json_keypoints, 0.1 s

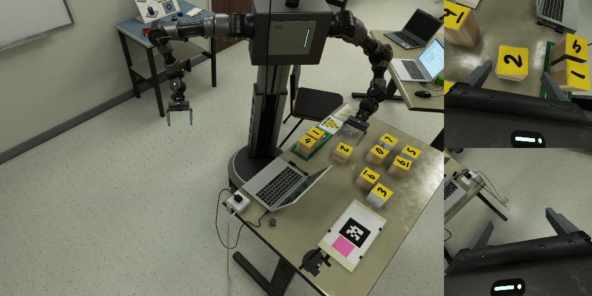R 273 -564 200, 77 4 -64, 5 -100 0, 110. L 338 376 119, 52 -50 -69, -69 -73 0, 102. Base. Camera 1428 -369 1259, -67 2 -74, 3 100 0
{"right": {"points": [181.4, -568.8, 277.0, 270.0, -499.4, 199.8, 276.4, -629.2, 199.9]}, "left": {"points": [275.3, 435.6, 202.0, 296.2, 331.6, 119.2, 379.8, 420.1, 118.8]}, "base": [0.0, 0.0, 0.000]}

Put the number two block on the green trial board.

{"right": {"points": [181.1, -569.0, 276.8, 269.8, -499.7, 199.7, 276.2, -629.5, 199.8]}, "left": {"points": [280.2, 447.3, 199.3, 301.3, 343.6, 116.1, 384.8, 432.3, 116.0]}}
